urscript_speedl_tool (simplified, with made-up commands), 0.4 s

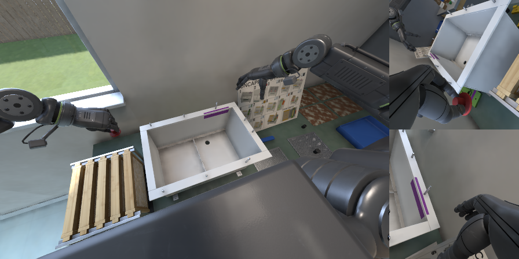R 217 349 399, 0 100 0, -81 0 58, 81, tips 13 -10 103, 18 89 104, 3 90 105, -11 90 102, -24 88 86. L -280 375 238, -2 96 26, -99 1 -11, 3, tips 13 -29 104, 13 -52 105, 6 -38 53, -8 -34 48, -18 -34 44. Base. Head -19 57. Camera 647, 0 84 54, 100 0 0

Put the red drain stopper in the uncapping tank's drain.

right: speedl(in_tool([-0.001, 0.000, 0.000, 0.00, 0.00, 0.00]), a=5)
right: rq_move(0)
right: set_thumb([0.000, 0.000, 0.000])
right: set_index([0.000, 0.000, 0.000])
right: set_middle([0.000, 0.000, 0.000])
right: set_ring([0.000, 0.000, 0.000])
right: set_little([0.000, 0.000, 0.000])
left: speedl(in_tool([0.011, -0.232, -0.015, -0.03, 0.00, -0.09]), a=5)
left: rq_move(255)
left: set_thumb([0.000, 0.000, 0.000])
left: set_index([0.000, 0.000, 0.000])
left: set_middle([0.000, 0.000, 0.000])
left: set_ring([0.000, 0.000, 0.000])
left: set_little([0.000, 0.000, 0.000])
set_base([0.000, 0.000, 0.000])
set_head([0.00, 0.00])
